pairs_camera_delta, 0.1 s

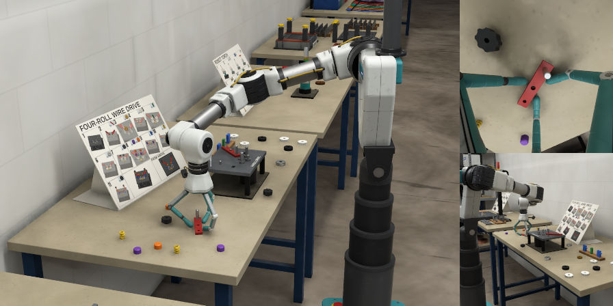R -91 244 2060, 1 94 35, 100 -4 8, 41, tips 0 -26 167, 23 13 168, -23 14 167. Base. Camera 927, -1 -94 -35

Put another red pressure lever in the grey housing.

position x=+0 y=+1 z=+1 rotation rx=+0.0 ry=+0.0 rz=-0.1 grip=-4 thumb thumb_x=+0 thumb_y=+2 thumb_z=+1 index index_x=-3 index_y=-1 index_z=+0 middle middle_x=+2 middle_y=-2 middle_z=+0 | base forward=+0 left=+0 turn_left=+0.0
